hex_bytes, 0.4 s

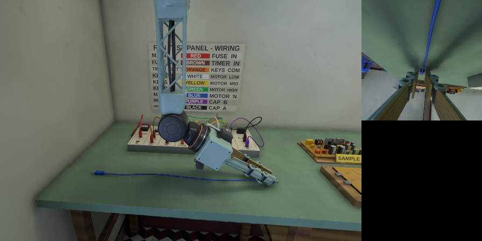R 273 388 518, 87 50 -5, 5 0 100, 20. Base. Camera 416, 0 36 93, 100 -1 0

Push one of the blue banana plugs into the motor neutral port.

8207FD8168067F67FDE30800800800
